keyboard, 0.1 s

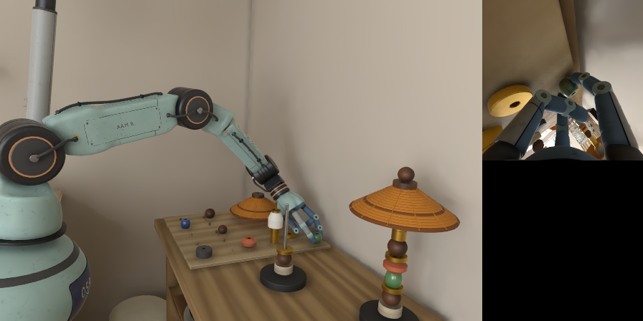R 225 422 1038, 57 71 -42, 58 -71 -41, 36, tips 0 28 102, 22 12 151, -22 12 151. Base. Camera 1265, 1 19 98, 100 -3 0

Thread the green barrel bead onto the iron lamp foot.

> r2 x16 index -1 0 0 middle 1 0 -1
